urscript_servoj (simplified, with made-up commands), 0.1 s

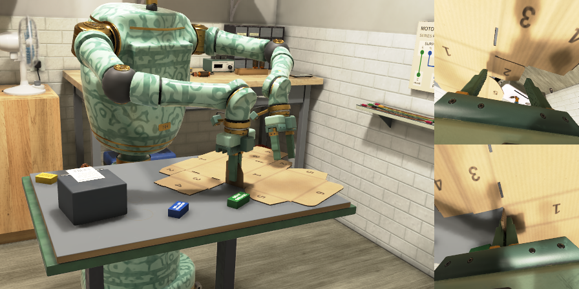R joints 83 30 -81 76 109 -104 -100, 577 -183 44, 0 1 -100, 3 100 1, 2. L joints 96 24 -105 88 90 -68 91, 584 75 44, 31 -16 -94, 1 99 -16, 80. Torso joints 276. Base. Camera 1217 -1135 453, -57 77 -27, 80 60 4
right: servoj([1.4497, 0.5194, -1.4181, 1.3321, 1.9020, -1.8203, -1.7444])
right: rq_move(250)
left: servoj([1.6685, 0.4248, -1.8303, 1.5417, 1.5787, -1.1880, 1.5836])
left: rq_move(70)
set_torso([0.276])
set_base([0.000, 0.000, 0.0000])

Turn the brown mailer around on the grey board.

right: servoj([1.4430, 0.5233, -1.4106, 1.3139, 1.8921, -1.8126, -1.7805])
right: rq_move(255)
left: servoj([1.6397, 0.4171, -1.8342, 1.5227, 1.5479, -1.1653, 1.5740])
set_base([0.000, 0.000, 0.0002])
